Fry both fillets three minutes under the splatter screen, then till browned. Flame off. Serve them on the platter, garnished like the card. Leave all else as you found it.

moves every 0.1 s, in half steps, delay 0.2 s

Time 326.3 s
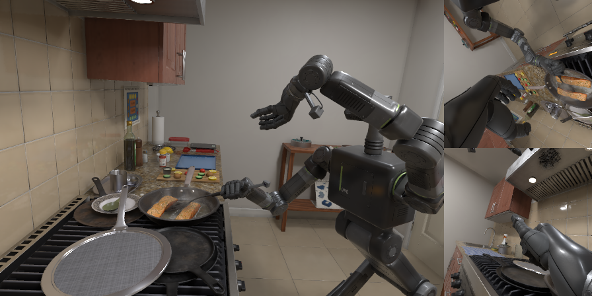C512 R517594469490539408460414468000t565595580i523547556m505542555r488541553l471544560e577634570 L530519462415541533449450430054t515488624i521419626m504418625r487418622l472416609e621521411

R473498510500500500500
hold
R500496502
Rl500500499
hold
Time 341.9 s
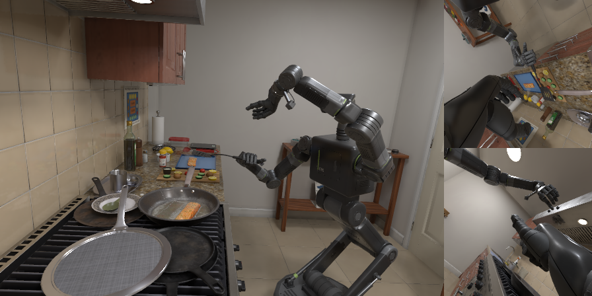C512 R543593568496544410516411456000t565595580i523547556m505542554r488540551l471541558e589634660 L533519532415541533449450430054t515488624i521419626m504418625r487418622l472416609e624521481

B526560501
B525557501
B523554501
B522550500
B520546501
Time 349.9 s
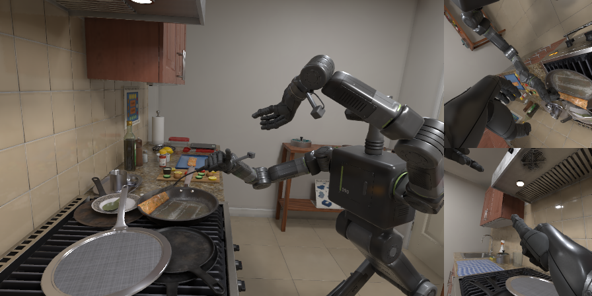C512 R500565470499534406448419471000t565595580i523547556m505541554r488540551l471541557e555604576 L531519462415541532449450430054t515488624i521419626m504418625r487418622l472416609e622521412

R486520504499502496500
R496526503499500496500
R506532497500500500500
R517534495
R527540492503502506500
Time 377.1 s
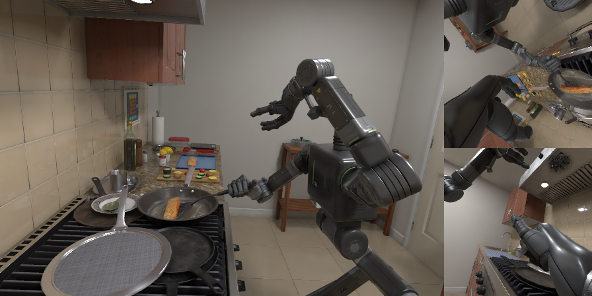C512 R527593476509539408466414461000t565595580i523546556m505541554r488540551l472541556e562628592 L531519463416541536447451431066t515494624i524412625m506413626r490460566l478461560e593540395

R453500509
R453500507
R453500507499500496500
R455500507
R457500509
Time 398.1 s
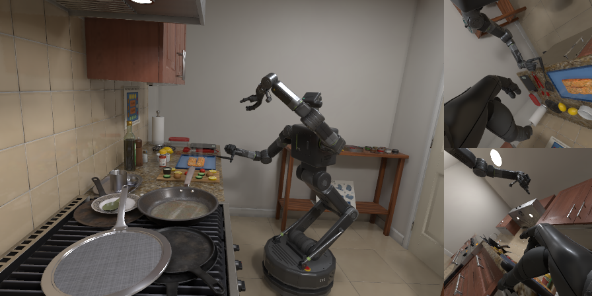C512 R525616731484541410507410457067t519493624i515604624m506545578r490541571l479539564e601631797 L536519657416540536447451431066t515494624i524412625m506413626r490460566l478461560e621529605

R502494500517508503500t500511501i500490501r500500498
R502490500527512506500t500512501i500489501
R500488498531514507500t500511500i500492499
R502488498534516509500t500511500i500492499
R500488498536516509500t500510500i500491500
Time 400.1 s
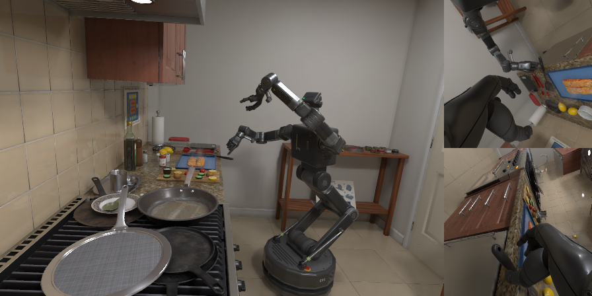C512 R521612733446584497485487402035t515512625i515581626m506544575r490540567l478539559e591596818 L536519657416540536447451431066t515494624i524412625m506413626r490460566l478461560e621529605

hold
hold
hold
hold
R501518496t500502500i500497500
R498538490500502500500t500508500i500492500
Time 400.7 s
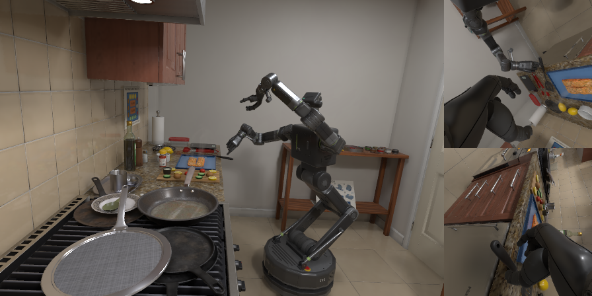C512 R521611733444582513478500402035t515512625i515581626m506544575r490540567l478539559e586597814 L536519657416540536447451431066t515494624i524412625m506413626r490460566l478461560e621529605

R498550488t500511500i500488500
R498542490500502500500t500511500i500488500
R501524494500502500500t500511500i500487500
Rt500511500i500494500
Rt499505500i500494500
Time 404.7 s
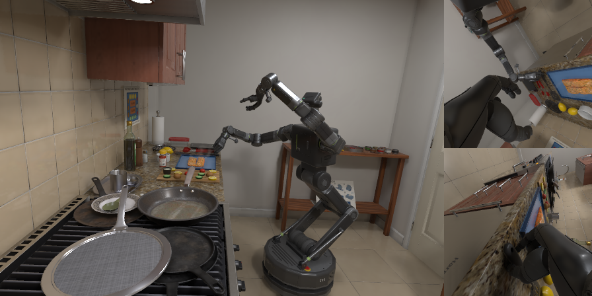C512 R495619747443582498504500400016t515525625i515566626m506545563r490543556l478542551e582599809 L536519657416540536447451431066t515494624i524412625m506413626r490460566l478461560e621529605

Rt500484500i500517500m500500506r500499504l501497504
Rt500490500m500499505r501497504l501498505
Rm500499504r500498503
Rm500499504r500499503
Rl501500502
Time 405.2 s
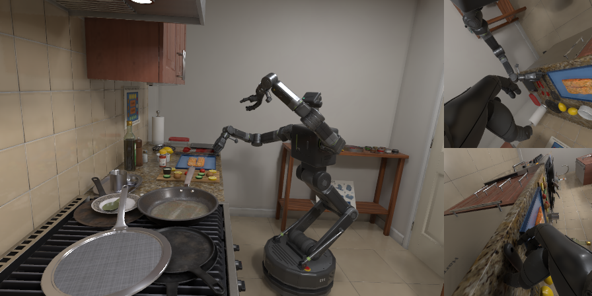C512 R495619747443582498504500400044t515507625i515587626m506545571r490539562l478539557e582599809 L536519657416540536447451431066t515494624i524412625m506413626r490460566l478461560e621529605

Rr500501502
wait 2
Rr500501501
R502490500
R502460500
R508424499
R523398494495504493500
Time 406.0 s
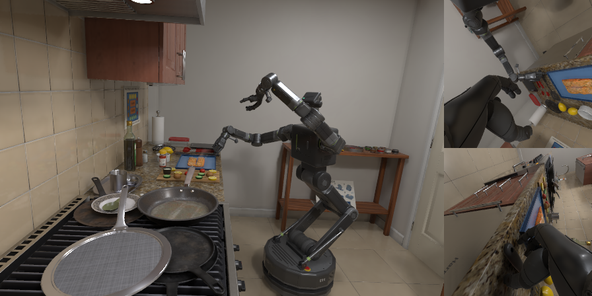C512 R495618747443582498504500400045t515506625i515587626m506544574r490540566l479539560e582599809 L536519657416540536447451431066t515494624i524412625m506413626r490460566l478461560e621529605

R543390489492510485500
R560394484486516478500
R574404482486520474500
R580410481483524470500
R582414479483524470500
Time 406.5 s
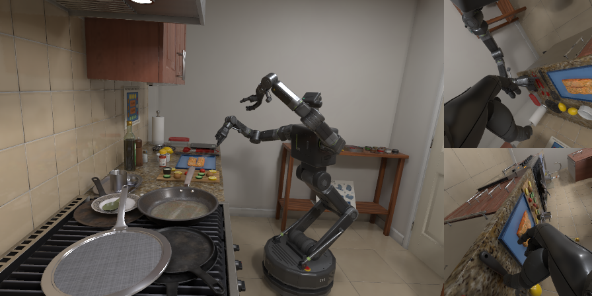C512 R501597745450586497498495400045t515506625i515587626m506544574r490540566l479539560e579592809 L536519657416540536447451431066t515494624i524412625m506413626r490460566l478461560e621529605

R579418475483526470500
R577422476484526472500
R575426474485528472500
R573432472485528472500
R568440469486530474500
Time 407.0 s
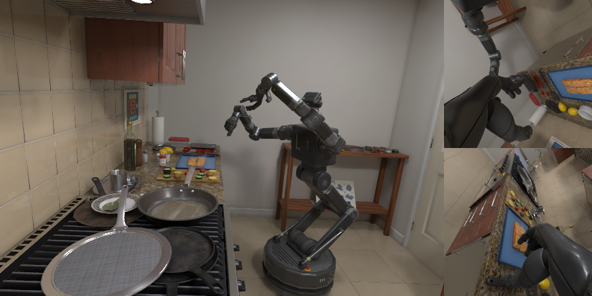C512 R521577740471595492475485404045t515506625i515587626m506544574r490541566l479539560e578585810 L536519657416540536447451431066t515494624i524412625m506413626r490460566l478461560e621529605

R564448468488532476500
R558458467490534475500
R553466463492536477500
R542482461495536481500
R532498457499538482500
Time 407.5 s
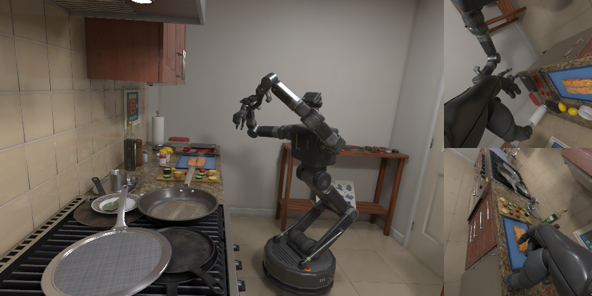C512 R538564733489599487448483417045t515506625i515587626m506544574r490541566l479539560e573578807 L536519657416540536447451431066t515494624i524412625m506413626r490460566l478461560e621529605

R519518453504538485500
R506536450508540489500e479478471
R490558449513538494500e482484473
R478572453515536496500e484484472
R476568461514528498500e484492472
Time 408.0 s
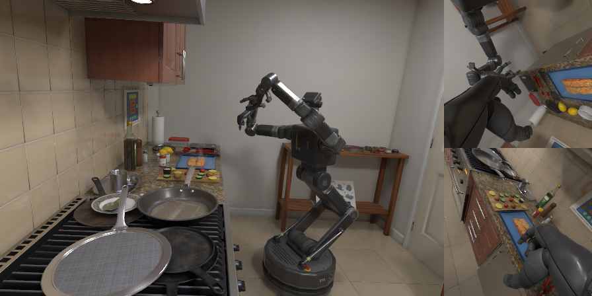C512 R544565723499599489422492438045t515506625i515587626m506544574r490541566l479539560e567574799 L536519657416540536447451431066t515494624i524412625m506413626r490460566l478461560e621529605

R479554471512522500500e486496476
R489528483
R499508492502504502500
R504500499
hold
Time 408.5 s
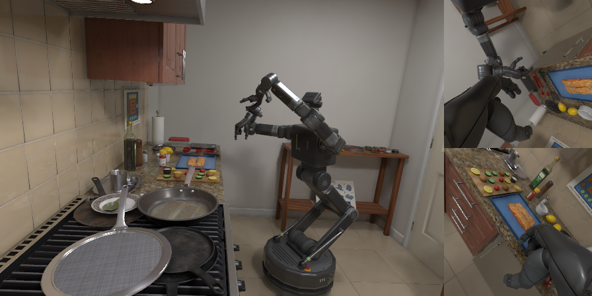C512 R539579715500600500410500456045t515506625i515588626m506544574r490541566l479539560e564571793 L536519657416540536447451431066t515494624i524412625m506413626r490460566l478461560e621529605

hold
hold
hold
B504503500
B511509500
B520515500
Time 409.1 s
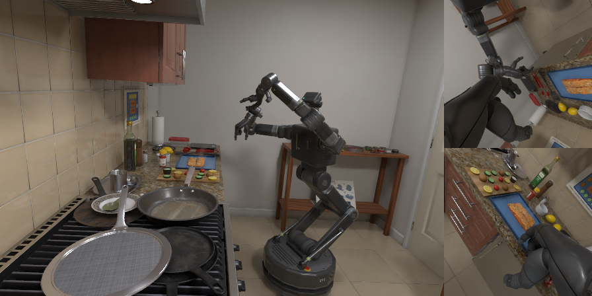C512 R539580715499600500410499456045t515506625i515588626m506544574r490541566l479539560e564572793 L536519657416540536447451431066t515494624i524412625m506413626r490460566l478461560e621529605

B529521500
B536527501
B543533501
B548536501
B553539500
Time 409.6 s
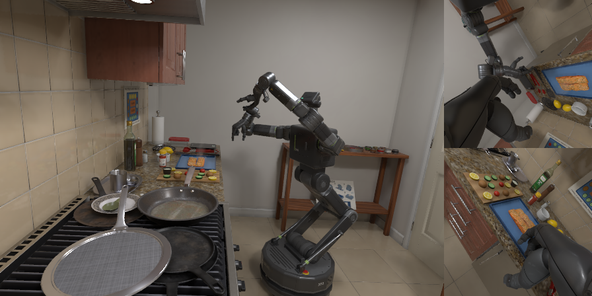C512 R532580703499600500410499456045t515506625i515588626m506544574r490541566l479539560e556572781 L530519645416540535448451431066t515494624i524412625m506413626r490460566l478461560e614529593

R500498500 B556542501
B558544501
B557543501
B557543500
B555541501
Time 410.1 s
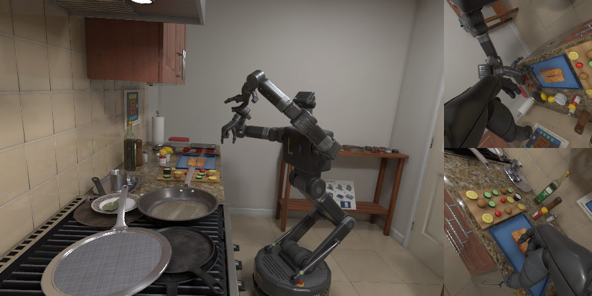C512 R513580674499600500410499456045t515506625i515588626m506544574r490541566l479539560e538572752 L511519616416540535448451430066t515494624i524412625m506413626r490460566l478461560e596529564

B552539501
B546535501
B541532500
B535526500
B528521500
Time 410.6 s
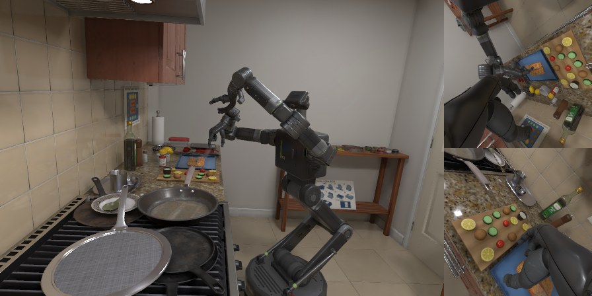C512 R495580644499600500410500456045t515506625i515588626m506544574r490541566l479539560e520572723 L493519586415540535448451430066t515494624i524412625m506413626r490460566l478461560e578529535

B520515501
B511509501
hold
hold
hold
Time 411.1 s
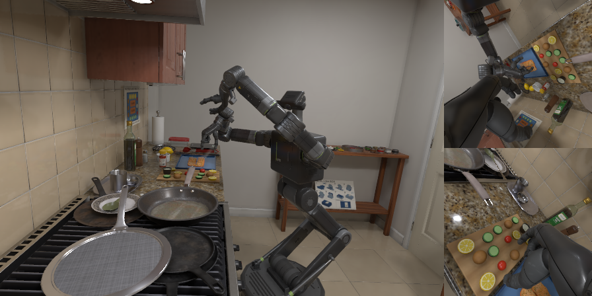C512 R486580629499600500411500455045t515506625i515588626m506544574r490541566l479539560e511572709 L484519571415540535448451430066t515494624i524412625m506413626r490460566l478461560e570529521

hold
hold
hold
hold
hold
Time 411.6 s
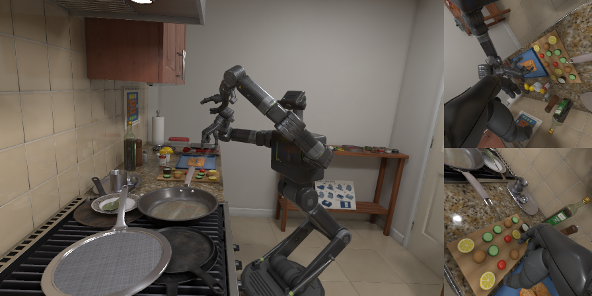C512 R487580630499600500410499455045t515506625i515588626m506544574r490541566l479539560e511572709 L485519572415540535448451430066t515494624i524412625m506413626r490460566l478461560e570529521

hold
hold
hold
R509526507500488500500
R516554514500474500500
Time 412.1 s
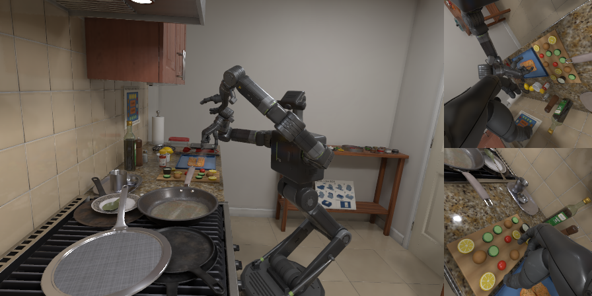C512 R487580630499600500411499455045t515506625i515588626m506544574r490541566l479539560e511572709 L485519572415540535448451430066t515494624i524412625m506413626r490460566l478461560e570529521

R522576523500464500500
R524582525500460500500
R524590525500460498500
R523594521500462498500
R516588514500472500500
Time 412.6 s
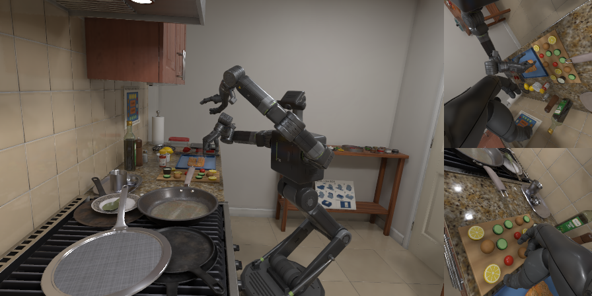C512 R490593634499600500422500438045t515506625i515588626m506544574r490541566l479539560e518579719 L485519572415540535448451430066t515494624i524412625m506413626r490460566l478461560e570529521

R509576507500484500500
R506546501
R504516499
hold
hold
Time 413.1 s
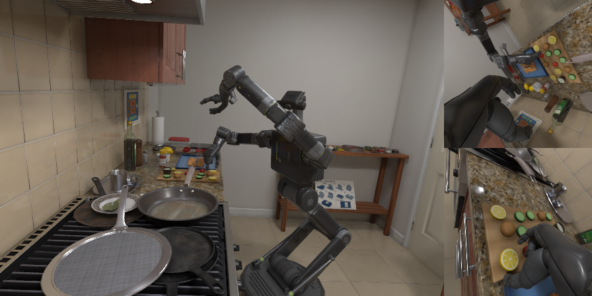C512 R493613637500600500436500423045t515506625i515588626m506544574r490541566l479539560e528584729 L485519572415540535448451430066t515494624i524412625m506413626r490460566l478461560e570529521

R502504498t500504500i500497500
R502512498t500509500i500491500
R502514498t500510500i500490500
R502510498498500502500t500509500i500490500
Rt500507500i500495500
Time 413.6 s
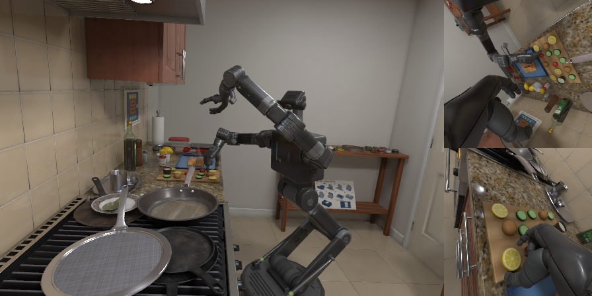C512 R493615637500600500436500423036t515512625i515582626m506544574r490541566l479539560e528584729 L485519572415540535448451430066t515494624i524412625m506413626r490460566l478461560e570529521

R504502499t500502500i500496500
Rt500499499i500496499
Rt501503499i501491498m500500498r500500498l500500498
Rt501507499i501489498m500500497r500500497l500500497
R502500500i501492499m500500497r500500497
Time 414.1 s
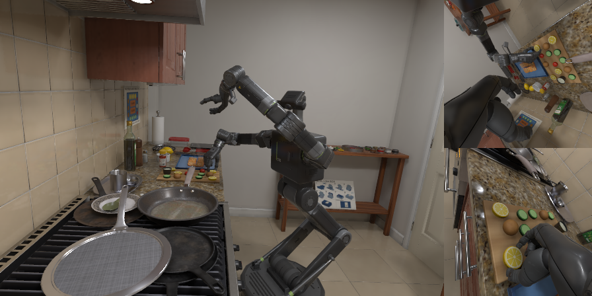C512 R493616637499600499436499423027t515517624i515574626m506544574r490541566l479539560e529585730 L485519572415540535448451430066t515494624i524412625m506413626r490460566l478461560e570529521

Rt501509499m500500497r500500497l501500497
Ri501492499m500500497r500500497
Rm500500497r500500497l501501498
R502496498t501509499m500500497r500500497l500500498
R500468502
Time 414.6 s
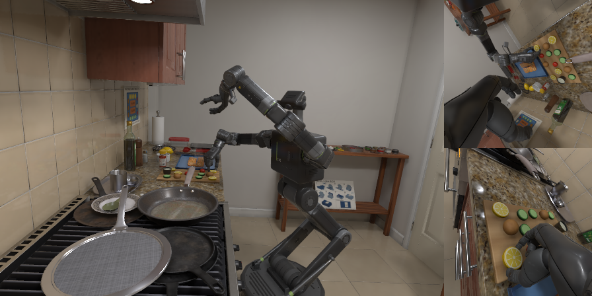C512 R493616637499600499436499423026t515517624i516572625m507544569r490540561l479539555e529585730 L485519572415540535448451430066t515494624i524412625m506413626r490460566l478461560e570529521

R494440511t500508499i500493499m500500497r500501497l500500498
R474436539500496500500t500505499i500496499r500501499l500501499
R454454568500490500500t500504500m500500499r499502500
R440476592500486500500m500500501r499501501l500501501
R435490599500486500500m500500502r500500502
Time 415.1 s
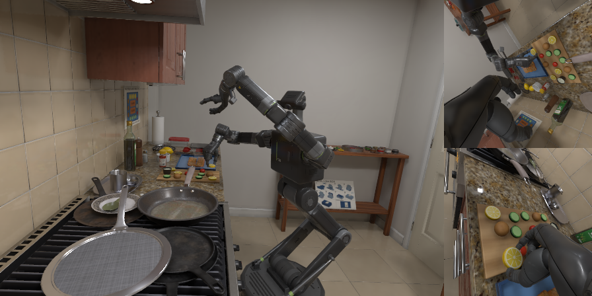C512 R489607641500600500437499422026t515517624i515572625m507544565r490541558l479540553e529582730 L485519572415540535448451430066t515494624i524412625m506413626r490460566l478461560e570529521

R433496600500486500500t501506499
R432498598500486500500t501507499i501494499
R432498596500486502500t501508499m500500499r500500499
R433498600502486502500t500508499i500492499m500500498r500501498l500500499e502496502
R433498600502486502500t500509499i500491499m500501497l500500498e493498495
